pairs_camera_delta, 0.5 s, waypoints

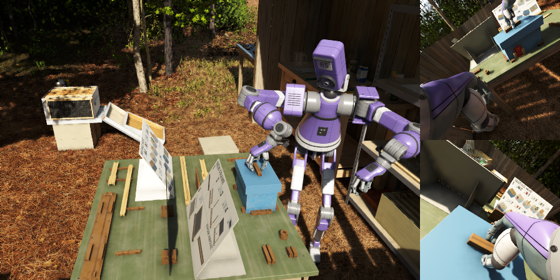R 227 133 1576, -2 90 44, -100 1 -5, 32, tips 14 23 124, 23 70 125, 6 71 125, -10 40 63. L 646 217 1415, -1 90 44, 97 -10 23, 32, tips 15 -23 124, 24 -70 126, 6 -70 126, -10 -40 66. Base. Camera 988, 1 -90 -44

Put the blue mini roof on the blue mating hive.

R: position x=-47 y=-60 z=-10 grip=+38 thumb thumb_x=+1 thumb_y=-19 thumb_z=+0 index index_x=+1 index_y=+19 index_z=+0 middle middle_x=+0 middle_y=+18 middle_z=+0 ring ring_x=+0 ring_y=+0 ring_z=+3 | L: position x=+0 y=+0 z=+0 grip=+1 thumb thumb_x=+0 thumb_y=+0 thumb_z=+0 index index_x=+0 index_y=-1 index_z=+0 middle middle_x=+0 middle_y=+0 middle_z=+0 ring ring_x=+0 ring_y=+0 ring_z=+0
